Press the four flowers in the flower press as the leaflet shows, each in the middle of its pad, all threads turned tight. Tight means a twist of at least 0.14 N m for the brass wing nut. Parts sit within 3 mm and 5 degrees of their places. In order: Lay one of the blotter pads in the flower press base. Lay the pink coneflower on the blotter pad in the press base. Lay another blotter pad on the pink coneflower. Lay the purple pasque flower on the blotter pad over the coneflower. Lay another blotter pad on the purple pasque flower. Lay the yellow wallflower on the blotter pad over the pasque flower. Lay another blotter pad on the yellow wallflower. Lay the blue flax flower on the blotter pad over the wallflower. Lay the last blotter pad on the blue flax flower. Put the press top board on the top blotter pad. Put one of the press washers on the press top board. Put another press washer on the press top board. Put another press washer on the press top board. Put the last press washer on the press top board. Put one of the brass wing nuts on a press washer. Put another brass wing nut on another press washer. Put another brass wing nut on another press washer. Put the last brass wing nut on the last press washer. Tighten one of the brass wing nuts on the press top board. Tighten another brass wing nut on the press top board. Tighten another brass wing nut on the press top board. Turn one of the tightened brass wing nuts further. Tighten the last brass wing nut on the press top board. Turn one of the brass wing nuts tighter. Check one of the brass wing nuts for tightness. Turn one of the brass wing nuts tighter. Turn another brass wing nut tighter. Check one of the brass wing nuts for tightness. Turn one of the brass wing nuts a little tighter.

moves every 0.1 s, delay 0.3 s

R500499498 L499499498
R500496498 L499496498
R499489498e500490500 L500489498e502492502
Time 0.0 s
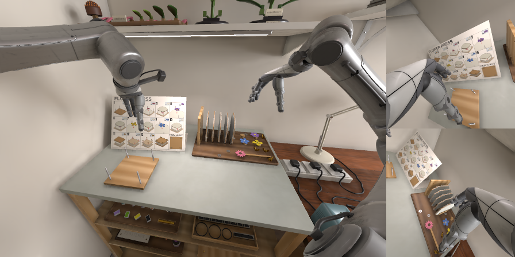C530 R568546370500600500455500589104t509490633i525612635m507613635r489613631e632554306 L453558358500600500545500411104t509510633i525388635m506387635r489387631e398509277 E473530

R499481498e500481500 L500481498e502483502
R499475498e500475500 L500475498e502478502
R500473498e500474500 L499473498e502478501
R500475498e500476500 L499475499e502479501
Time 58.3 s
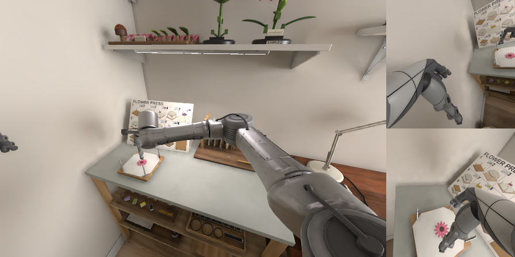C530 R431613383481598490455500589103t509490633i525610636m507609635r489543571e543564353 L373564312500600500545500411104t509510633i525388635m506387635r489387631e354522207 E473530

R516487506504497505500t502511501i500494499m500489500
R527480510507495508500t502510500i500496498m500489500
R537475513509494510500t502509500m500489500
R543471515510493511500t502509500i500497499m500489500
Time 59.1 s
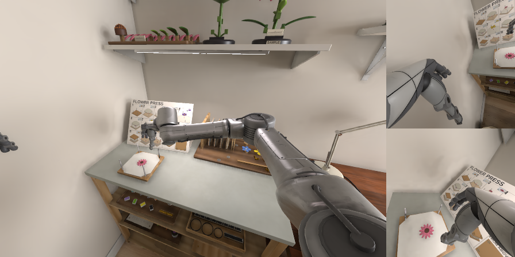C530 R445602389468595501448481583073t511507634i525600635m507593636r489543571e564564353 L373564312500600500545500411104t509510633i525388635m506387635r489387631e354522207 E473530

R551476512511495509500t501509500i500489500m500489500
R552476511511496507500t501509500i500489500m500489500
R553477511511496505500t502509500i500489500m500494500
R553479510510497504500t502510500i500489500m500495500
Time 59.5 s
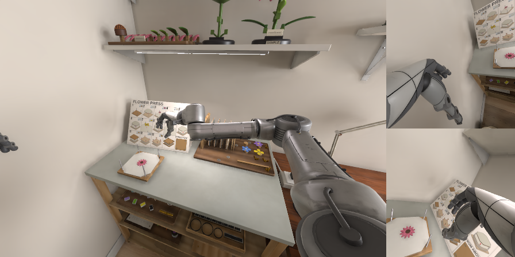C530 R465591395454588514446460574048t513519634i525587635m507579636r489543571e588563346 L373564312500600500545500411104t509510633i525388635m506387635r489387631e354523207 E473530

R552481510510497503500t500499500i500498500
R552481510510498501500t500504499i500498500m500495499r500501499
R553482511510498499500t500499500i500498500m500499500r500501500
R554484511509499497500t501504500i500495500
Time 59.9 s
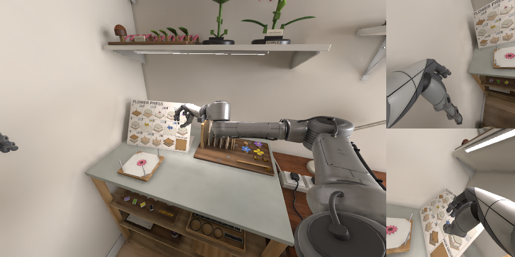C530 R487581401446580524446444563025t515530634i525573636m507570636r489543571e608559334 L372564312500600500545500411104t509510633i525388635m506387635r489387631e354523208 E473530

R553486510509499496500t500499500i500499500m500501500r500500501
R553488510509499494500t500504499i500498499m500498499r500500499
R553491511508498493500t500501500i500498500m500500499r500499500
R554494512508499491500i500499500m500499500
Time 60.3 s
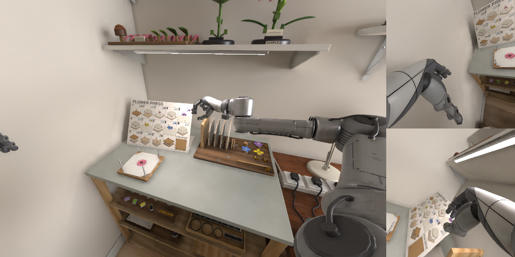C530 R509573406446577534443437553021t515531634i525570636m507567636r489544571e620552322 L372564312500600500545500411104t509510633i525388635m506387635r489387631e354523208 E473530

R553500512508499490500t500504499i500498499m500498499r500500499
R550507513508499489500t500506498i500497499r500500497
R545516514507499488500t500506498r500500497
R539525515506498487500t500503500r500500497
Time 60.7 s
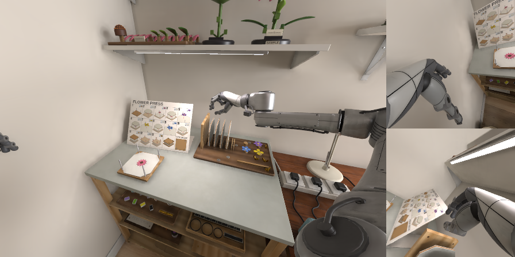C530 R531570412453577543436437543018t516533634i525568635m507566635r489543571e627541312 L372564312500600500545500411104t509510633i525388635m506387635r489387631e354523208 E473530

R530531515506498487500t499501500r500500497
R519535514505498487500t499500500r500500497
R509534511504499489500t499495502i500502501m500503502r500500505
R502528507504499491500
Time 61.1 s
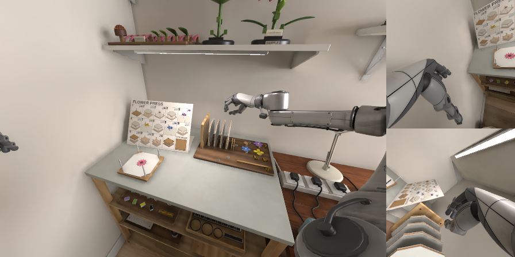C530 R551576419465579550425444535009t517539632i525565634m507564634r489543568e628538310 L372564312500600500545500411104t509510633i525388635m506387635r489387631e354523208 E473530

R500520504503499493500m500503501r500500505
R499512502t500499500
R499505500501500498500
hold
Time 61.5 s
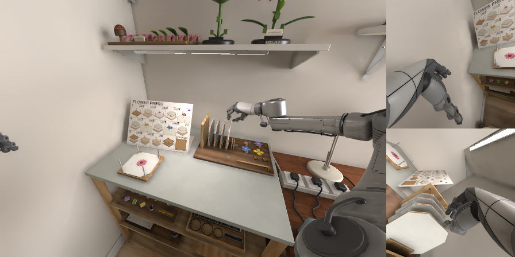C530 R557590424476580555416455530015t516535634i525566635m507566635r489543570e626544313 L372564312500600500545500411104t509510633i525388635m506387635r489387631e354523208 E473530

hold
hold
hold
hold
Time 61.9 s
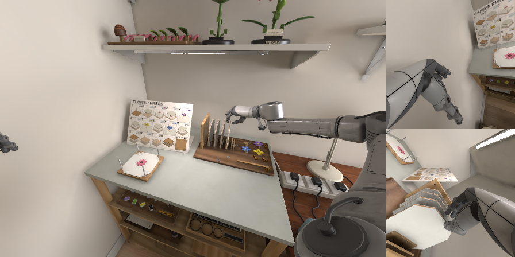C530 R557594425479580556414458529017t516534634i525567635m507567635r489543571e626546315 L372564312500600500545500411104t509510633i525388635m506387635r489387631e354523208 E473530

hold
hold
R499499497
R498499497
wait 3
R500500499
R500503499
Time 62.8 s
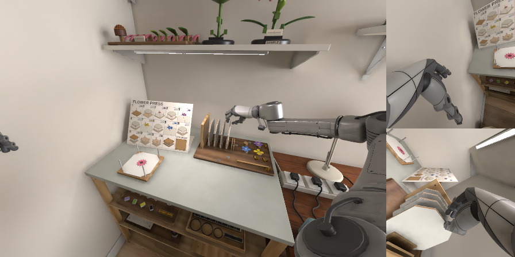C530 R556594425479580556414458529017t516534634i525567635m507567635r489543571e626546315 L372564312500600500545500411104t509510633i525388635m506387635r489387631e354523208 E473530

R499507499
R499510499
R500511499500501500500
R500510499
R500508498
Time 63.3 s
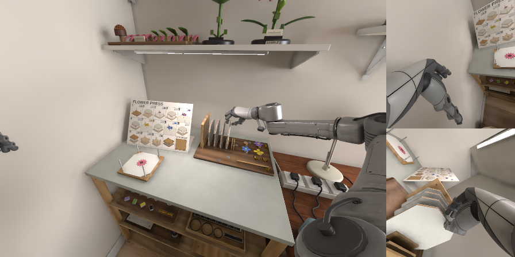C530 R556596425479580556414458528017t516534634i525567635m507567635r489543571e626547315 L372564312500600500545500411104t509510633i525388635m506387635r489387631e354523208 E473530

R500505498
hold
hold
hold
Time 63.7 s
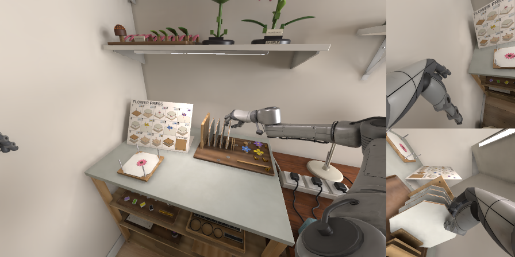C530 R556601425480580556414458529017t516534634i525567635m507567635r489543571e626550315 L372564312500600500545500411104t509510633i525388635m506387635r489387631e354523208 E473530

Rt500503500i500497500m500497500
Rt501505500i500495500m500495500
Rm500495500
Rt501504500i500495500m500495500
Rt501504500i500495500m500495500
Rt500499500i500495500m500500499
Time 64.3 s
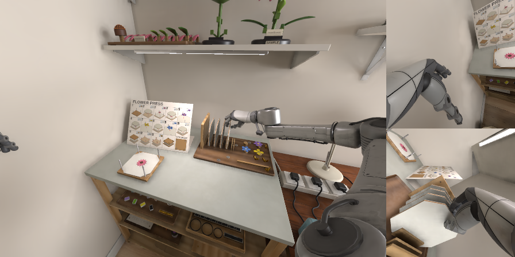C530 R556601425480580556414458529010t516537634i525563635m507564635r489543571e626551315 L372564312500600500545500411104t509510633i525388635m506387635r489387631e354523208 E473530

Ri500495500m500500499
Rt501506498i500498499m499496498r500500499
Rt501513496i499497498m499493498r500500497
Rt502517495i499496497m499492497
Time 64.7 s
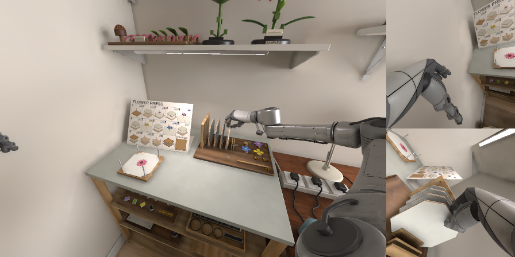C530 R556601425480580556414458529006t516538635i526558636m507562636r489543571e626551316 L372564312500600500545500411104t509510633i525388635m506387635r489387631e354523208 E473530

Rt501515495r500500497
Rt501514496r500500497
R499497498t501513495i498495498m500492496r500500497
R499496498t501513495r500500497
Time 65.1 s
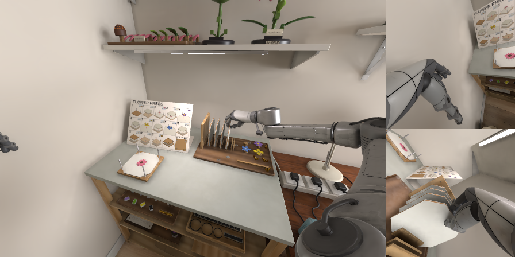C530 R556601425480580556414458529003t517540634i526557635m507561635r489543569e626551315 L372564312500600500545500411104t509510633i525388635m506387635r489387631e354523208 E473530

R499493499500500498500t501513495r500501497
R498489499499500496500t501513496r500501497
R497483499498500494500t501513496r500501497
R497481499496500490500t501513496
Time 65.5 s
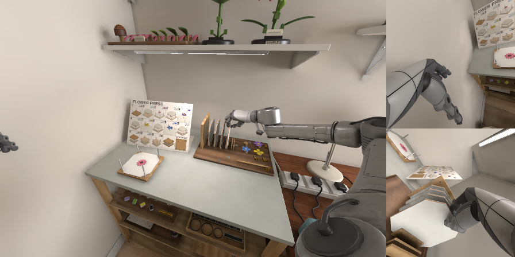C530 R556600425480580556414458529003t517540634i525558635m507561635r489543565e626550315 L372564312500600500545500411104t509510633i525388635m506387635r489387631e354523208 E473530

R498478498496500488500t501513496r500501498
R501476498496500487500t501513496
R505477497496500489500t501513496m499493497r500502499
R509478496497500492500t500513495
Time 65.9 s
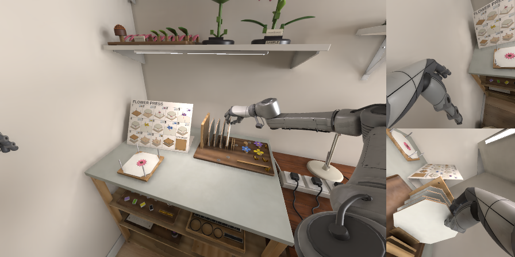C530 R556594426490584553410470531002t517540634i525558635m507560635r489545562e623542317 L372564312500600500545500411104t509510633i525388635m506387635r489387631e354523208 E473530

R509481496498500496500t500513495m499495498
R507486496t500513495
R504492497t500513495
R501496498t500513495
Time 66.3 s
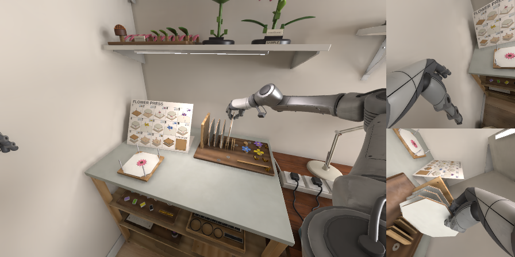C530 R559586424502587549407484532002t517540634i525558635m507559634r489547560e620533318 L372564312500600500545500411104t509510633i525388635m506387635r489387631e354523208 E473530

Rt500513495
Rt500513495
Rt500513496
Rt500513496
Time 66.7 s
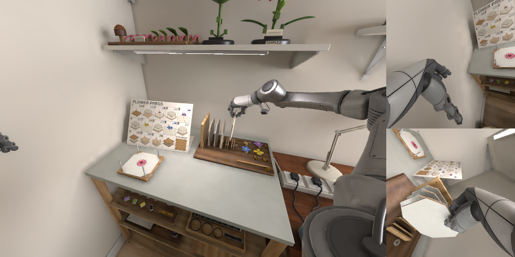C530 R560583424502587549406484532002t517540634i525558635m506559634r489547560e621532317 L372564312500600500545500411104t509510633i525388635m506387635r489387631e354523208 E473530

Rt499513496
R499497496500500499500t499513495
R498494490501499498500t499513495
R495488481503497496500t499513495
R491481470505496494500t499513495
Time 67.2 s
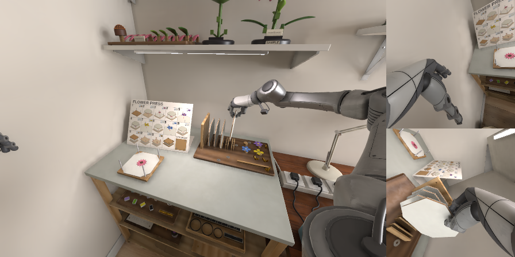C530 R560583424502587549406484532002t517540634i525558635m506559634r489547560e621532317 L372564312500600500545500411104t509510633i525388635m506387635r489387631e354523208 E473530

R486476460506494491500t499513496m500496499
R481474454507493489500t499513496
R477473453508493488500t499513495
R473473453508492488500t499513495m500495498
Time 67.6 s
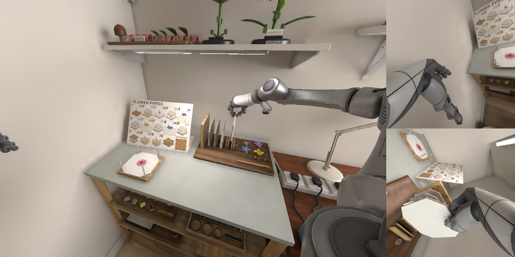C530 R558579417505585552405489528002t517540634i525558635m506558634r489547560e623529312 L372564312500600500545500411104t509510633i525388635m506387635r489387631e354523207 E473530

R470474455507492487500t498513495
R466475457507492486500t498513496
R463476460508492486500t498513496
R460478462508492486500t498513496
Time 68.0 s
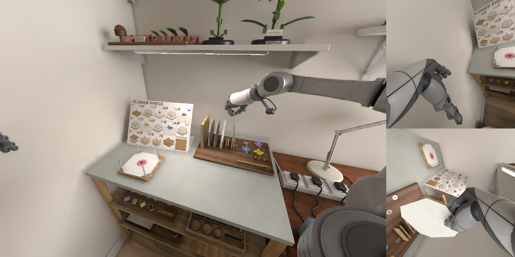C530 R550568399513576563402502517002t517540634i525558635m506559635r489547560e628526304 L372564312500600500545500411104t509510633i525388635m506387635r489387631e354523208 E473530

R457480464508491485500t498513495
R455483466507491484500t498513495
R452486468507492484500t498513495e460481538
R450488471507492485500t498513496e452477538
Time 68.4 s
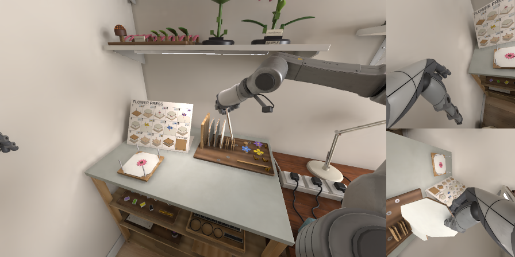C530 R535558383519565574402520507002t517540634i525558635m507559635r489547560e625523307 L372564313500600500545500411104t509510633i525388635m506387635r489387631e354523208 E473530

R449490474507491485500t498513496e445477537
R448493477506491484500t498513496e438477536
R447497479506491484500t497513495e432478532
R446501482505491485500t497513495e429480526
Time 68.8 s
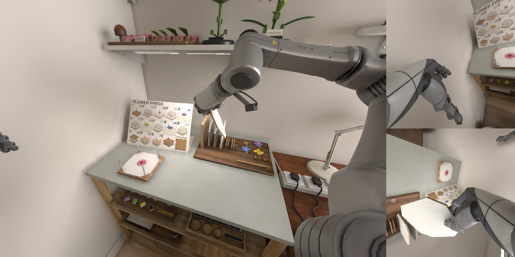C530 R515552370523551583409542499002t517540634i525558635m507558635r489547560e610516321 L372564312500600500545500411104t509510633i525388635m506387635r489387631e354523208 E473530

R446504485504491485500t497513495e429485521
R446508487504490485500t497513496e429489516
R447512490503490486500t497513496e431494512
R448516493502490486500t497513496
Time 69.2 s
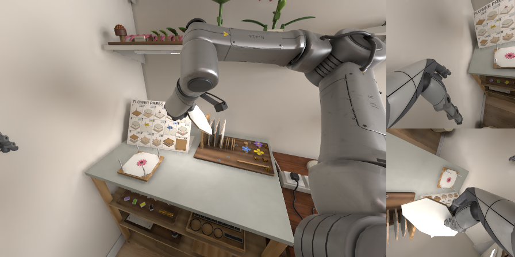C530 R493550362522539590422562492002t517540634i525558635m507558635r489547560e582506334 L372564312500600500545500411104t509510633i525388635m506387635r489387631e354523208 E473530

R450520496501489487500t497513495
R452525498501488488500t497513495
R455530501500488489500t497513495
R459533503498488489500t497513495i500495498
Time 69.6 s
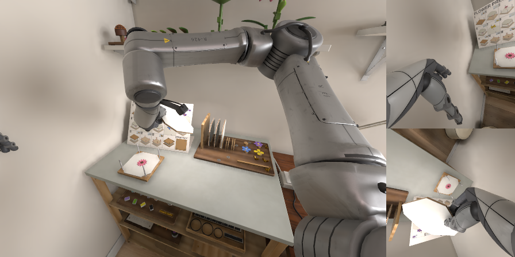C530 R469555358517531594439578486002t517540634i525558635m507558634r489547560e553503340 L373564312500600500545500411104t509510633i525388635m506387635r489387631e354523208 E473530

R462537506497488490500t496513495e462522503
R466540508497487491500t496513495
R470542509497486492500t496514495i499496499
R475542510496486493500t496514495
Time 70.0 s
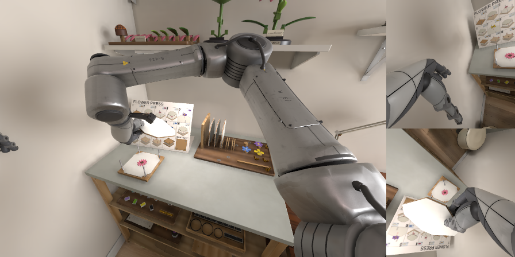C530 R449567358507529595457587477002t517540634i525558635m507558634r489547560e532509342 L373564312500600500545500411104t509510633i525388635m506387635r489387631e355523208 E473530

R480540511496487495500t496514495
R485536511497488496500t496513495
R490530509497490497500t496513495
R494524507497492498500t496514495
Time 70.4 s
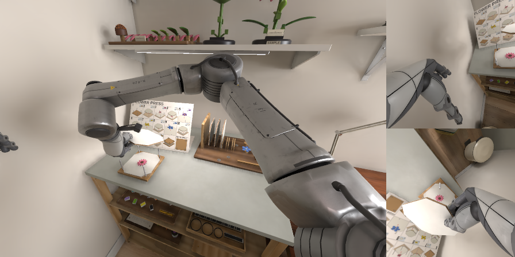C530 R435584362493534594474590466002t517540634i526558635m507558634r489547560e520520343 L373564312500600500545500411104t509510633i525388635m506387635r489387631e355522208 E473530

R496517504498494499500t496513495
R498511503499496500500t496513495
R500506502500498500500t496513495
Rt496513495
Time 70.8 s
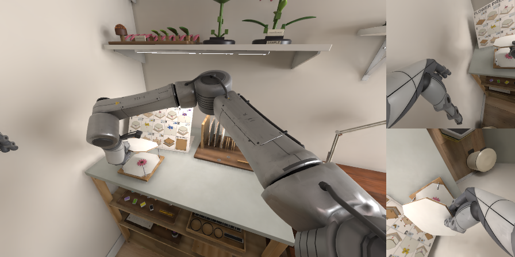C530 R428598365482539591484590459002t517540634i526558635m507558634r489547560e517530345 L373564312500600500545500411104t509510633i525388635m506387635r489387631e355522208 E473530

Rt496513495
Rt496513495
Rt496513495
Rt496513495
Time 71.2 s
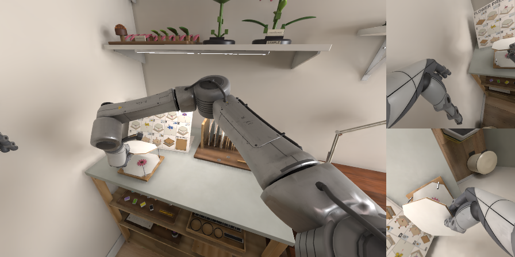C530 R427602366479539590487590458002t517540634i526558635m507558634r489547560e517532346 L373564312500600500545500411104t509510633i525388635m506387635r489387631e355522208 E473530

Rt496513495
Rt495513495
Rt495513496
Rt495513496
Rt495513495m500496498
R503499500t495513495
Rt495513495
Rt495513495
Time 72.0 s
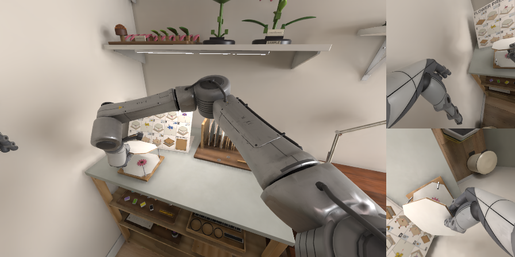C530 R427602366479539590486590458002t517540634i526558635m507558634r489547560e517532346 L373564312500600500545500411104t509510633i525388635m506387635r489387631e355522208 E473530

Rt495513495
Rt495513495
Rt495513495
R502501500500499499500t495513495
R502503500t495513495
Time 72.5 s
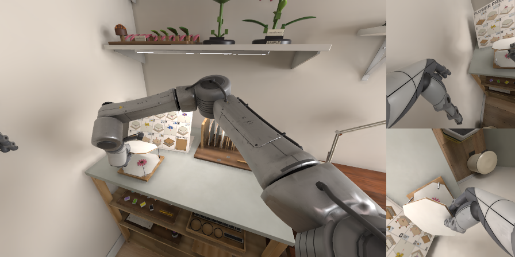C530 R427602367479539590486590458002t517540634i526558635m507558634r489547560e517532346 L373564312500600500545500411104t509510633i525388635m506387635r489387631e355522208 E473530

R502508500500499499500t495513495
R502513499500499499500t495513496
R502516499t495513496
R502518499501500499500t495513496
R501520499502500499500t495513495e490509498
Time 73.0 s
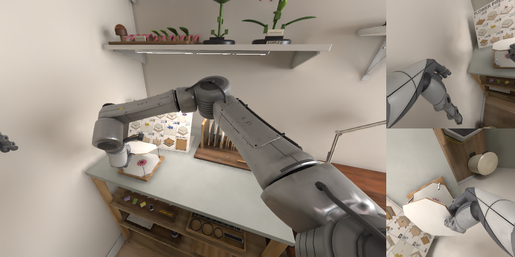C530 R428604367479540589488590457002t517540634i526558635m507558634r489547560e517533346 L373564312500600500545500411104t509510633i525388635m506387635r489387631e355522208 E473530

R501521499503500500500t495513495i499495498
R501521499503500500500t495513495
R501522498504500499500t495513495
R501520498505500498500t495514495
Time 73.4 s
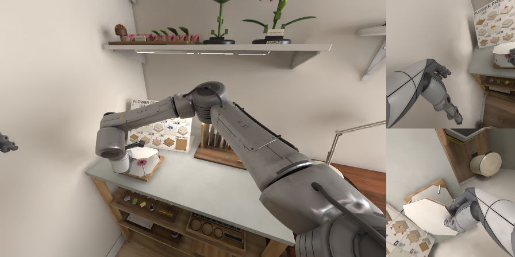C530 R428612367479539590490590458002t517540634i526558635m507558634r489547560e514537346 L373564312500600500545500411104t509510633i525388635m506387635r489387631e355522208 E473530

R501518498505500498500t495514495
R501515498505500498500t495514495
R502514498506500499500t495513495
R502510498505499499500t495513495m500497499
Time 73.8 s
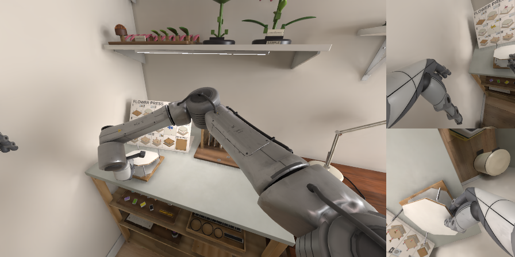C530 R428621367480534592491593464002t517540634i526557635m507558634r489547560e510542345 L373564312500600500545500411104t509510633i525388635m506387635r489387631e355522208 E473530

R502506499503500499500t495514495
Rt495514495
R501500499t495513495
Rt495513495
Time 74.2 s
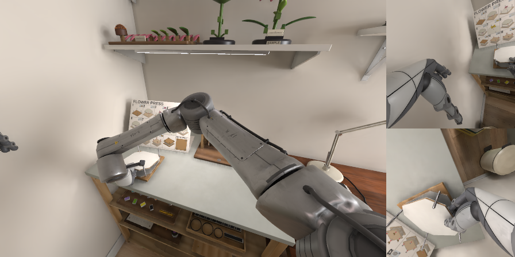C530 R428627366480527594493595471002t517540634i526557635m507558634r489547560e507545344 L373564312500600500545500411104t509510633i525388635m506387635r489387631e355522208 E473530

Rt495513495
Rt496510497i499497499
Rt499503499i500499500m500499500
R502499500498500501500t500499500i500501500m500501500
R502499500494500502500
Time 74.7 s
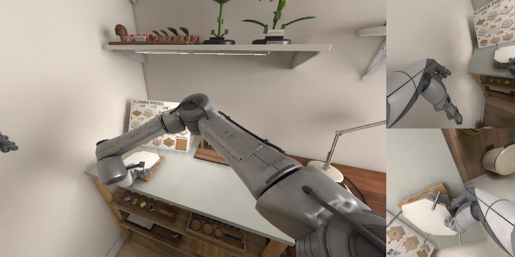C530 R428627366480526594494596472002t517540634i526557635m507558634r489547560e506545343 L373564312500600500545500411104t509510633i525388635m506387635r489387631e355522208 E473530

R502499500489500504500i500501500m500501500
R501499500487500504500t500499500i500501500m500501500
R500498498487499504500t500497500i500503500m500503500
R499499494491499503500t499495500i500504500m500505500
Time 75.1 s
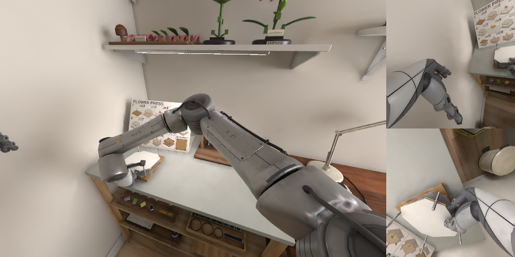C530 R428628366480532593492594466005t517538634i526559635m507560635r489547560e507546344 L373564312500600500545500411104t509510633i525388635m506387635r489387631e355522208 E473530

R498498489495500502500t500497500
R497496486t500500499m500501500
R497492485t500502500
R497484487
